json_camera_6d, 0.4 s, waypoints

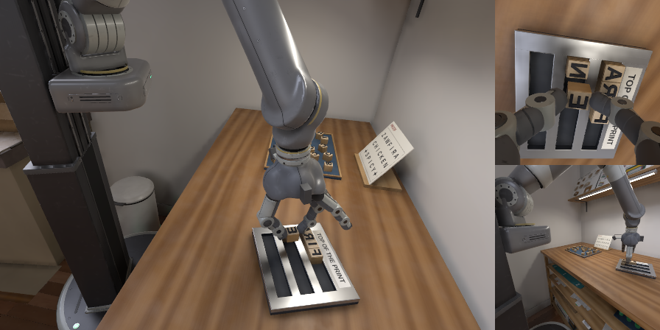R 94 133 577, 8 83 55, 96 -20 17, 22, tips 0 -23 176, 30 111 168, 0 23 178, -30 110 168. Base. Camera 484, 5 -85 -53
{"arm": {"position": [0.094, 0.133, 0.577], "rotation": [-0.257, -0.514, 0.819, 0.963, -0.203, 0.175], "gripper": 0.022, "thumb": [0.000, -0.023, 0.176], "index": [0.030, 0.111, 0.168], "middle": [0.000, 0.023, 0.178], "ring": [-0.030, 0.110, 0.168]}, "base": [0.000, 0.000, 0.000]}

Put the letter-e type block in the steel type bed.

{"arm": {"position": [0.093, 0.147, 0.586], "rotation": [-0.268, -0.513, 0.816, 0.961, -0.209, 0.184], "gripper": 0.008, "thumb": [0.000, -0.020, 0.174], "index": [0.030, 0.111, 0.167], "middle": [0.000, 0.017, 0.176], "ring": [-0.030, 0.111, 0.168]}, "base": [0.000, 0.000, 0.001]}
